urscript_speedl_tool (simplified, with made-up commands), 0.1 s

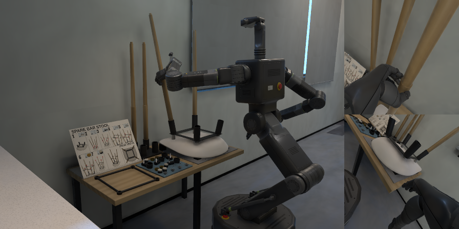R 612 637 2088, -16 99 5, -94 -17 29, 96, tips 15 -12 123, 21 106 124, 4 106 125, -13 107 122, -28 104 102. L -64 195 2107, 12 58 81, 99 -16 -3, 28, tips 21 -27 124, 23 -71 126, 3 -69 125, -13 -61 121, -28 -66 109. Base. Camera 1266, 0 21 98, 100 0 0

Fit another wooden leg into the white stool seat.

right: speedl(in_tool([0.000, 0.000, 0.000, 0.00, 0.00, 0.00]), a=5)
right: rq_move(0)
right: set_thumb([0.000, 0.000, 0.000])
right: set_index([0.000, 0.000, 0.000])
right: set_middle([0.000, 0.000, 0.000])
right: set_ring([0.000, 0.000, 0.000])
right: set_little([0.000, 0.000, 0.000])
left: speedl(in_tool([0.007, -0.017, 0.036, -0.05, -0.09, -0.02]), a=5)
left: rq_move(220)
left: set_thumb([0.000, 0.000, 0.000])
left: set_index([0.000, 0.000, 0.000])
left: set_middle([0.000, 0.000, 0.000])
left: set_ring([0.000, 0.000, 0.000])
left: set_little([0.000, 0.000, 0.000])
set_base([0.000, 0.000, 0.00])
